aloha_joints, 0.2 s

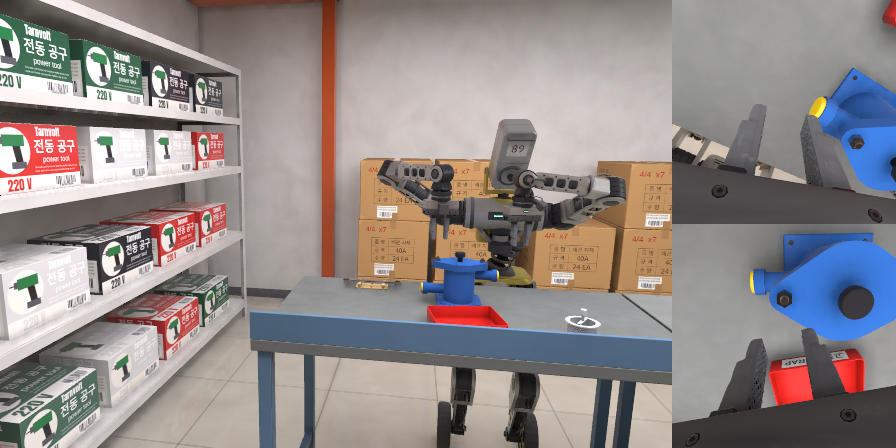R joints 143 48 -125 104 -57 91 30, 401 -241 1076, 0 0 -100, -26 96 0, 31. L joints 116 18 -89 96 115 -96 -81, 381 21 1063, 0 0 -100, 33 -94 0, 31. Torso joints 355. Base. Camera 2009 -240 1384, -96 -21 -17, -22 98 1
[2.019, 0.322, -1.561, 1.676, 2.014, -1.673, -1.421, 0.28, 2.490, 0.841, -2.173, 1.809, -0.990, 1.588, 0.522, 0.28, 0.355, 0.000, 0.000, 0.000]

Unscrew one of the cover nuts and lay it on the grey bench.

[1.990, 0.324, -1.536, 1.689, 1.990, -1.686, -1.614, 0.28, 2.495, 0.843, -2.189, 1.823, -0.991, 1.572, 0.795, 0.28, 0.354, 0.000, 0.000, 0.000]
